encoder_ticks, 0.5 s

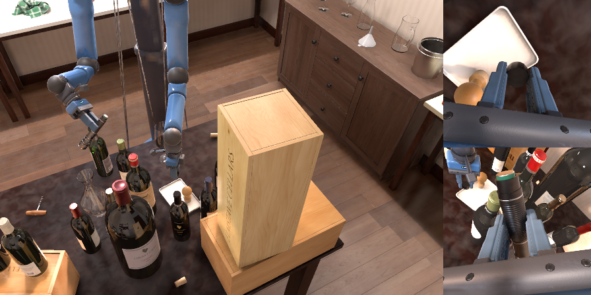R joints -5 14 104 46 -82 94, 584 -9 1147, 39 75 -54, 85 -7 51, 27. L joints 8 17 66 1 -81 82, 538 276 860, 4 -2 -100, -100 0 -4, 29. Torso joints 830. Base. Camera 1592 648 2188, -68 -10 -73, -16 99 1
1987,2205,3234,2570,1120,3113,27,2141,2245,2794,2062,1130,2975,29,830,0,0,2048

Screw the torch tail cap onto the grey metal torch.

1987,2205,3236,2570,1120,3113,0,2151,2147,3143,2203,1021,3262,0,830,0,0,2048
